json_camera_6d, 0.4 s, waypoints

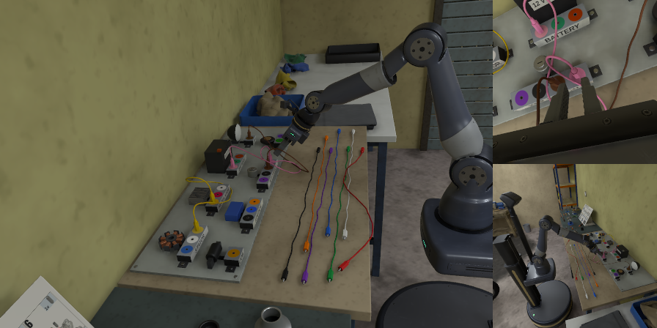R 111 -46 1369, -51 66 55, 34 -43 83, 21. Base. Camera 684, -11 -88 -46
{"arm": {"position": [0.111, -0.046, 1.369], "rotation": [-0.787, -0.617, 0.003, 0.343, -0.433, 0.833], "gripper": 0.021}, "base": [0.000, 0.000, 0.000]}

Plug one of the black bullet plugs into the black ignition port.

{"arm": {"position": [0.124, -0.064, 1.299], "rotation": [-0.764, -0.588, 0.265, 0.507, -0.292, 0.811], "gripper": 0.021}, "base": [0.000, 0.000, 0.001]}
